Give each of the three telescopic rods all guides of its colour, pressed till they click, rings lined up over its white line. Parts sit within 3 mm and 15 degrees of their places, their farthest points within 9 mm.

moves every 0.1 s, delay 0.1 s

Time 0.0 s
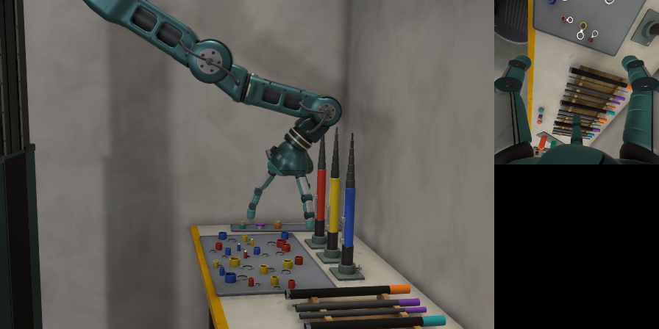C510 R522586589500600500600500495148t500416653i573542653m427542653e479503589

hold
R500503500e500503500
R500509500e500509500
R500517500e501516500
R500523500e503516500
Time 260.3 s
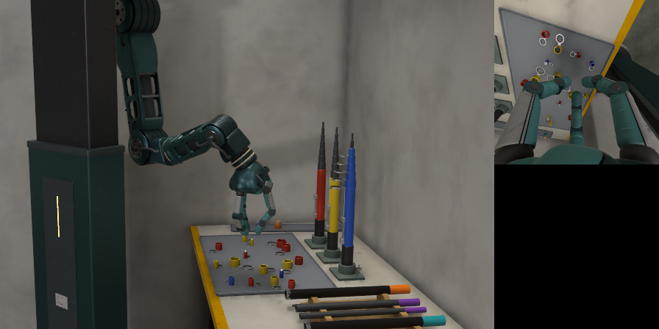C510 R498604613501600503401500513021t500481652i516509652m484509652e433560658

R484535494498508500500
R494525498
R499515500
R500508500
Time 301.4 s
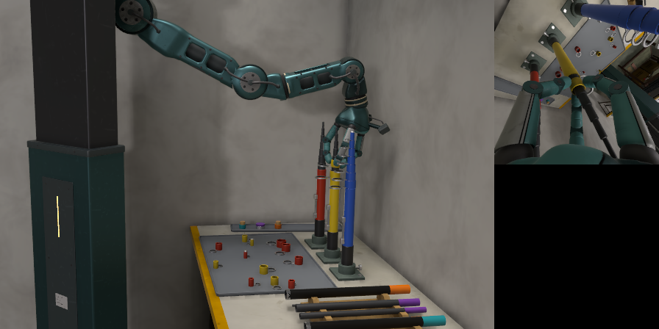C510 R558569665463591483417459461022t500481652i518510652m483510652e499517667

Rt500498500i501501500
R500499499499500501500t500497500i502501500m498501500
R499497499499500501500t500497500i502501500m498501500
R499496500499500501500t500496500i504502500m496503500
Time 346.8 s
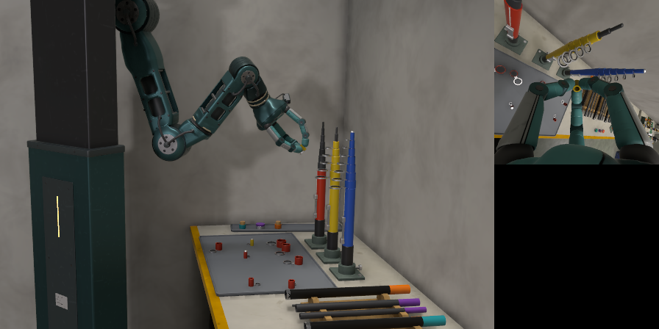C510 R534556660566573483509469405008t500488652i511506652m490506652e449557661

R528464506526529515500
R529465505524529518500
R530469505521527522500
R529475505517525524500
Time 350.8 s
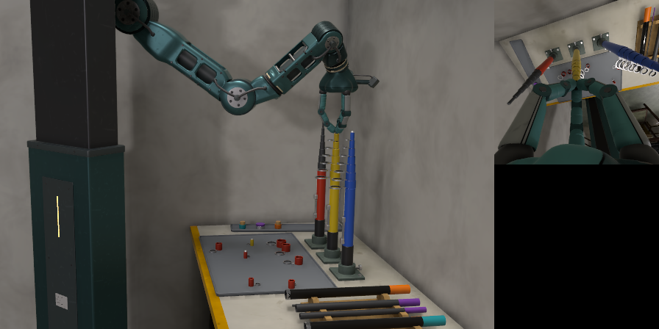C510 R557546665500600500442500419002t500490652i507504652m492505652e493526657

R500514500
R500518500
R500521501
R500523501
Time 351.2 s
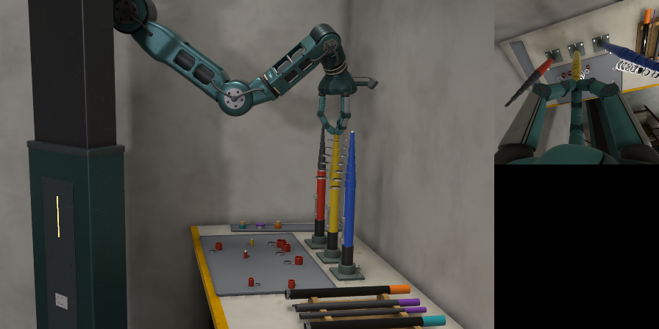C510 R557547665503600500442502419001t500491652i507504651m492505651e492527657

hold
hold
R501504501t500504498i496498499m504498499
R499488501500499502500i495497499m505497499
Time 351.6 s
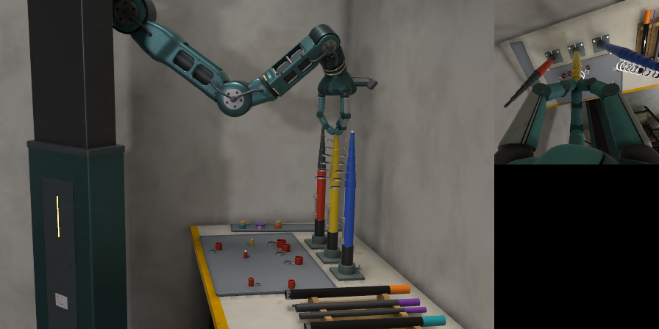C510 R557547665502600500442502419002t500490652i507504651m492505651e492527657

R492481501498495495500t500502499i498499499m501499499
R482481501495489487500t500499500i500500499m499500499
R470495504492482481500t500498500i501500498m498501499
R467509506489477477500t500493501i505503500m494503501
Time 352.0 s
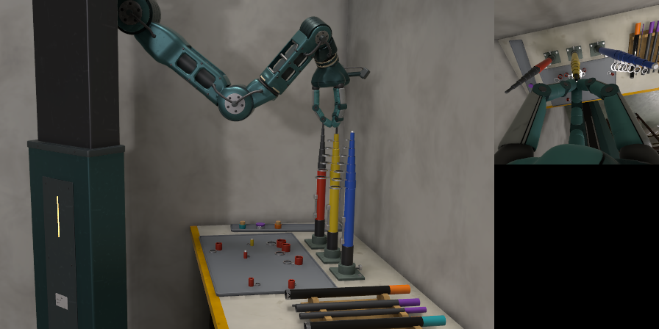C510 R553542665514599496452503412002t500491652i508504651m492505651e490530657

R470521508485472477500t500492500i506504501m494504501
R475529510481469479500t500494500m495503501
R477533511479467482500i504502501
R478533510478466484500
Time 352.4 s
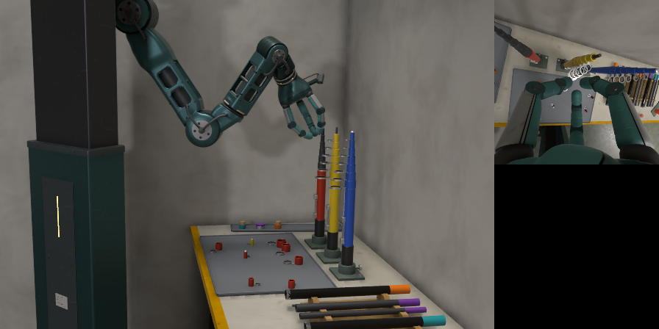C510 R541551669550586487493490401016t500483652i513508652m486508652e470547661

R478532510477466486500
R479533510476466489500
R481534511476465491500m499500500
R483534511476464493500
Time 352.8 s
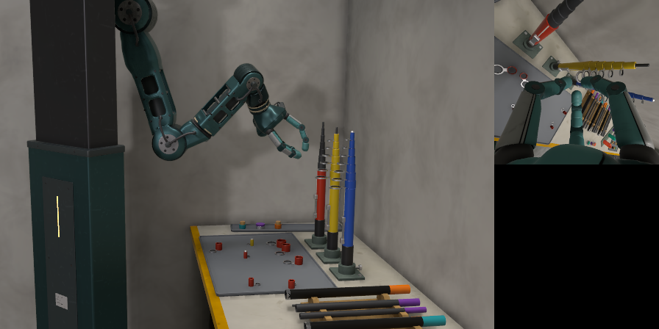C510 R532565673571570492535454419018t500482652i515509652m485508652e448557664

R483533510476463495500
R482533509476463496500
R482532510476462498500
R483531510476462500500
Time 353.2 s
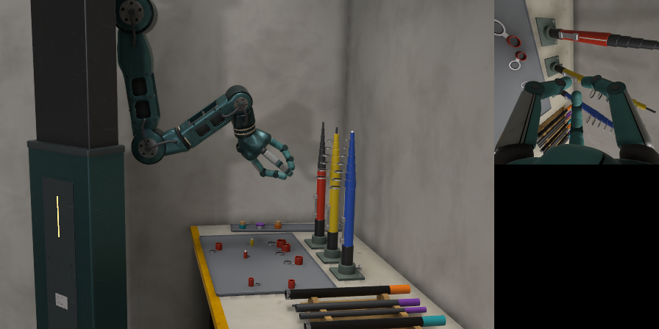C510 R524580678576564509563429469018t500482652i515509652m485509652e434560665

R484531510476462502500
R484531510476461504500
R485529509477461506500
R485528509477462508500
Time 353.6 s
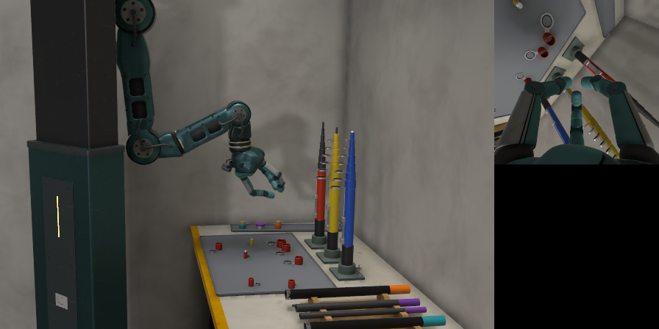C510 R517593682563573526565432534018t500482652i515509652m485509652e430560665

R486527510477462510500
R486527510477462512500
R486526510476463514500
R485526510476465516500
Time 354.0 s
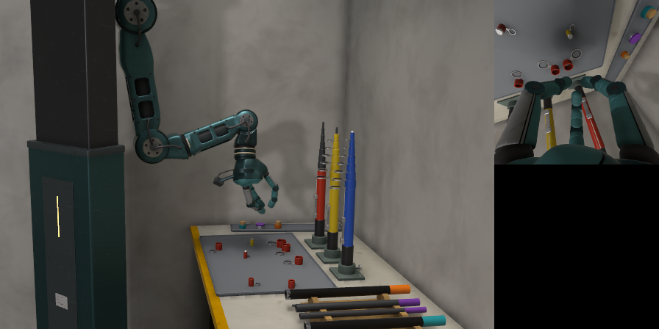C510 R510606686534590526538462584018t500482652i515509652m485509652e434560667

R486526510477469518500
R488526509479473518500
R492523506486484512500
R496519502494494505500
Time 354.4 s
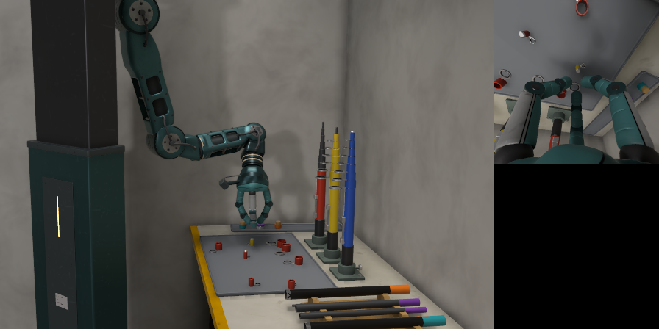C510 R503618689502600502502498600018t500482652i515509652m485509652e443558674

R499512500
R500506500
hold
hold
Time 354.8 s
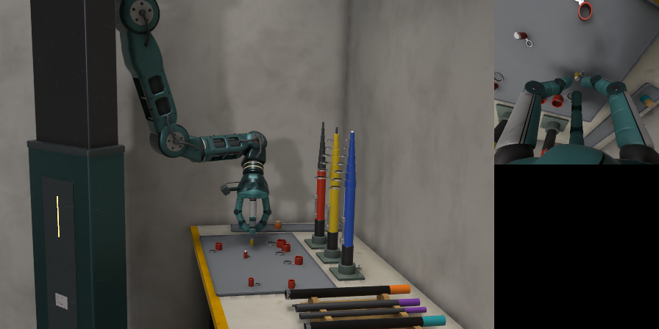C510 R502622690500600500500500600018t500482652i515509652m485509652e445557676

hold
R500503500
R499508500
R500514500
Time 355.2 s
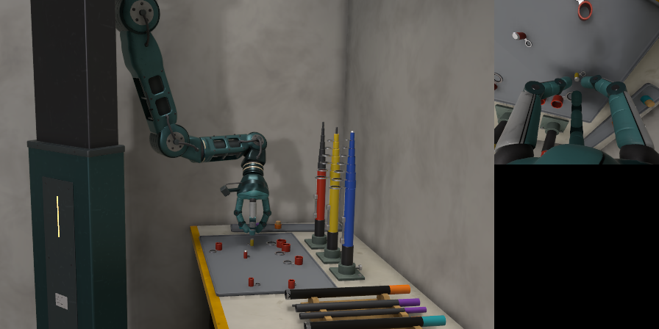C510 R502623690500600500500500600018t500482652i515509652m485509652e445557676

R500518500t500502500i498499500m502499500
R500516500t500504500i496498500m504498500
R500510500t500504500
R500505500t500504500i496498500m504498500
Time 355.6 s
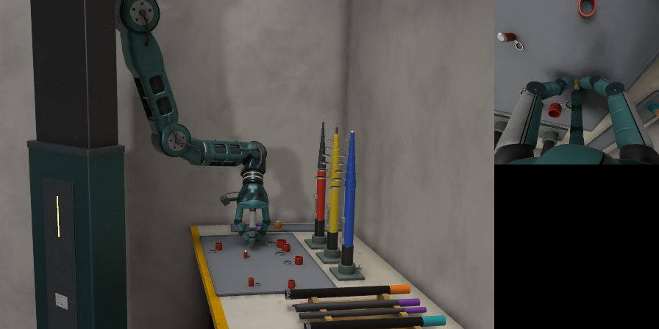C510 R502630690500600500500500600013t500485652i513507652m487508652e446557677

Rt500502499i496498498m503498498
Rt500501500i499499500m501499500
Rt500502499i497498498m503499498
R500499500t500505498i494496497m506496497
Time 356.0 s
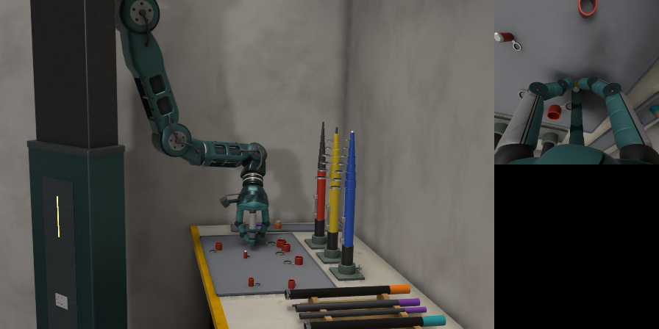C510 R502631690500600500500500600008t500487652i510506652m489506652e446557677

R500493500t500508496i489494494m510494494
R501484499
R505468497501498499500i491495495m509495495
R510454495501495498500
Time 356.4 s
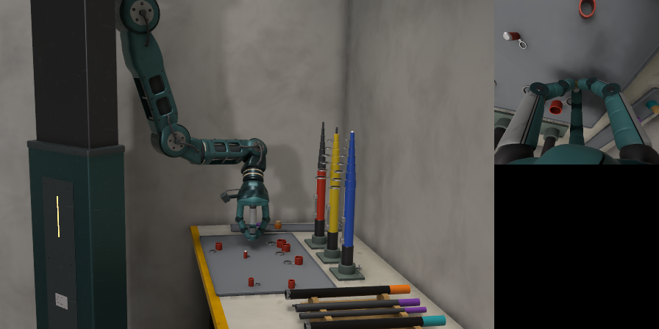C510 R503626689500600500499500600005t500489651i509505651m490506651e446557676

R517444491501492496500
R524439488501488495500
R528437486501486495500
R529436485500485495500
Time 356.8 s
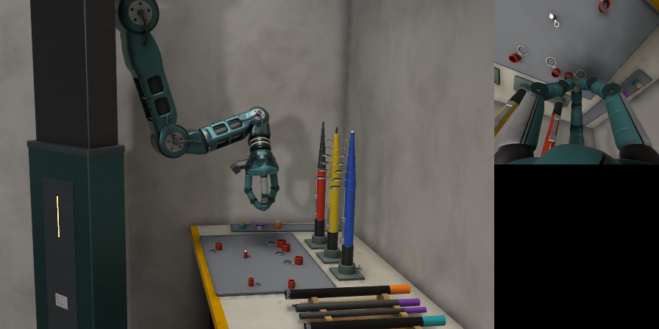C510 R511601685507600503485498599005t500489651i509505651m490506651e445557675

R530436485500484495500
R531437485499482495500
R532438484498482496500
R533439484497482497500
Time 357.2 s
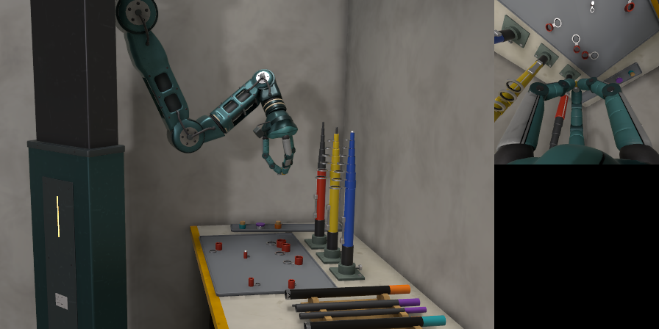C510 R525573679513599505461501592005t500489651i509505651m490506651e456554675

R535440483497481499500
R537442483496480501500
R539447483495480503500
R540453483495481505500
